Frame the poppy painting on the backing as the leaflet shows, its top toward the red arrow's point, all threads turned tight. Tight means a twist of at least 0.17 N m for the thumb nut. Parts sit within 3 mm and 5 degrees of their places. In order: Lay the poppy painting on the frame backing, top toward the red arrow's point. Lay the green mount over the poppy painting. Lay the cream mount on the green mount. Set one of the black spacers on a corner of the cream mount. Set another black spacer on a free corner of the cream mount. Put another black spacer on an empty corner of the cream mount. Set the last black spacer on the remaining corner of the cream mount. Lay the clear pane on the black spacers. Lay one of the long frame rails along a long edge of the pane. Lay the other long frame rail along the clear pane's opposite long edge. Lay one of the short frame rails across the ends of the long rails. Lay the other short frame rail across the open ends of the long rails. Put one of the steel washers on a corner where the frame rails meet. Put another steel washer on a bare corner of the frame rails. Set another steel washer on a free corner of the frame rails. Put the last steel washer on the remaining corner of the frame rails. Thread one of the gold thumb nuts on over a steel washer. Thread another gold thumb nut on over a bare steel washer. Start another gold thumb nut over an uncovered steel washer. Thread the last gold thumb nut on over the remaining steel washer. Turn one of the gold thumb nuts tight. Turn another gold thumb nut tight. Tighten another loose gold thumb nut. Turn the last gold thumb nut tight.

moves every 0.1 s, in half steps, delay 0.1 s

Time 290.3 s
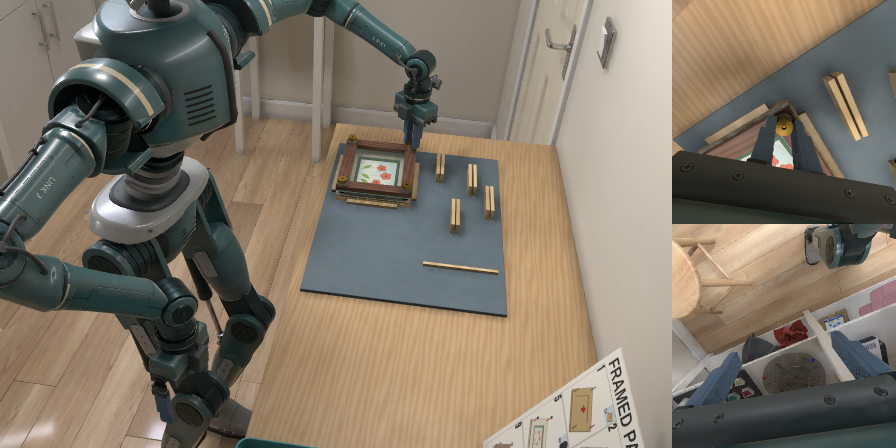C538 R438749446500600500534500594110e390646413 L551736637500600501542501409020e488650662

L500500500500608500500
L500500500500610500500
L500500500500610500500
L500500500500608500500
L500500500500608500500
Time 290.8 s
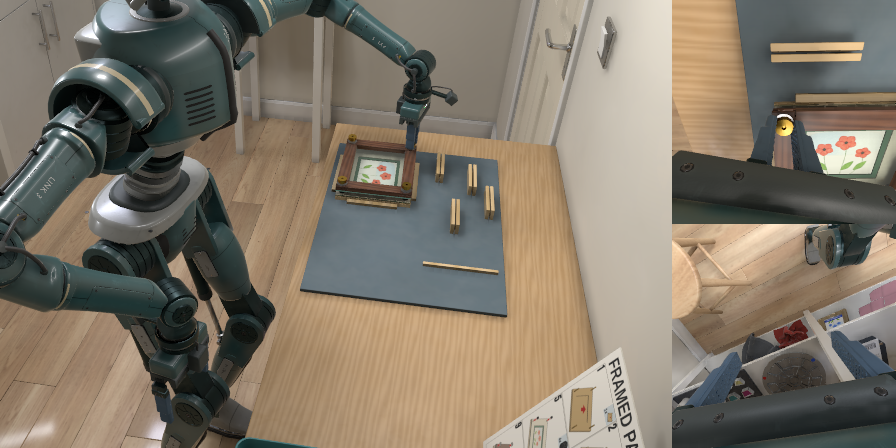C538 R438749446500600500534500594110e390646413 L551736637500600501453501412020e488650662

L500500500502608500500
L500500500502610500500
L500500500500608500500e504492499
L500500500500608500500
L500500500500610500500
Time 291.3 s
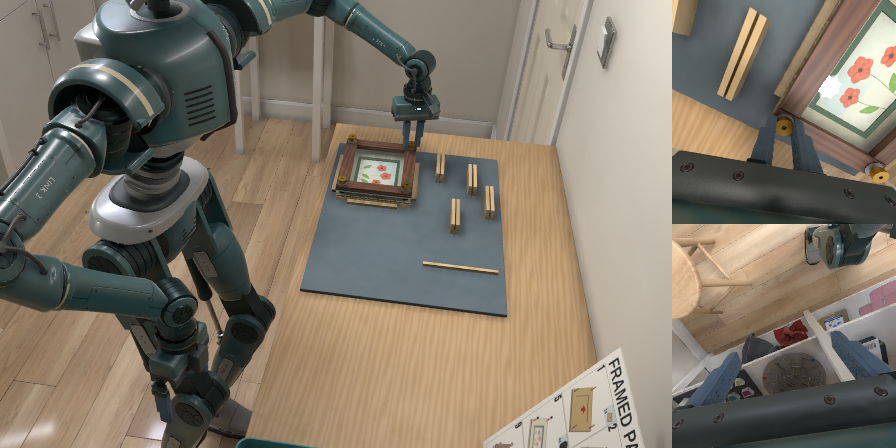C538 R438749446500600500534500594110e389646413 L551736637500600501400500506020e488649662

L500498500500608500500
L500498500500610500500
L500498500502608500500
L500498500502608500500
L500498500500604500500
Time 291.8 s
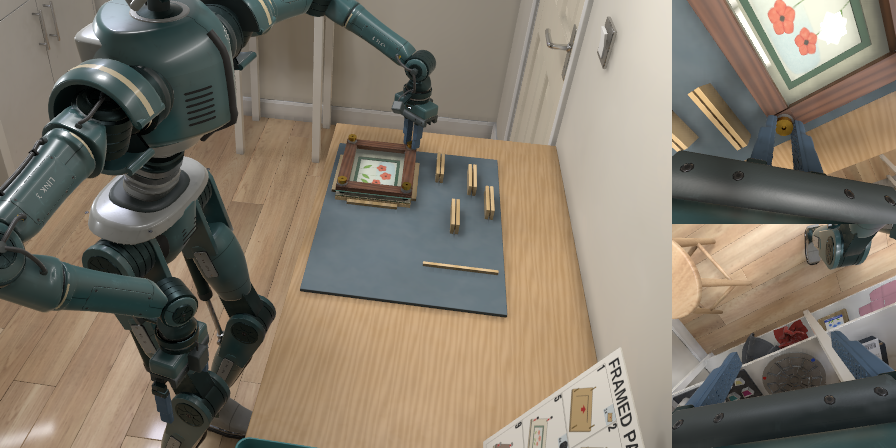C538 R438749446500600500534500594110e389646413 L551736637501600501445499584020e488649662

L500498500500578500500
L500498500500552500500
L500500500500496500500
hold
hold
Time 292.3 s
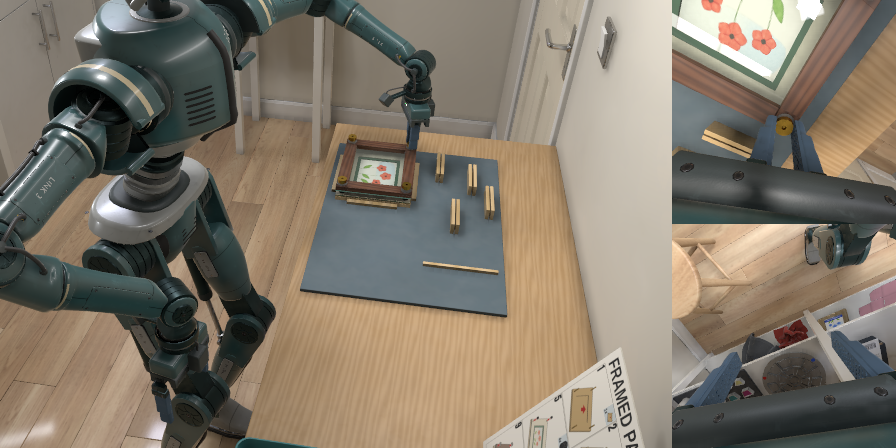C538 R438749446500600500534500594110e389646413 L551736637500600501483499598020e488650662

hold
hold
L500500500500510500500
L500500500500522500500
L500500500500530500500
L500500500500530500500
